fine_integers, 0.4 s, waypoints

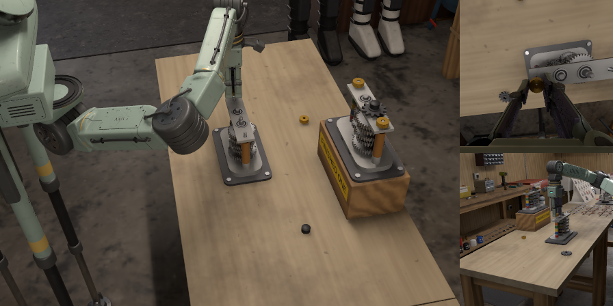R 665 96 173, 0 0 -100, -16 -99 0, 26. Base. Camera 459 -1108 1054, 11 73 -68, 98 -19 -4
66534,9584,17308,31304,-2500,18,2583,0,0,0

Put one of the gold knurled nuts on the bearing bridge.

66538,9535,15678,31272,-2920,1,1583,49,-33,-1
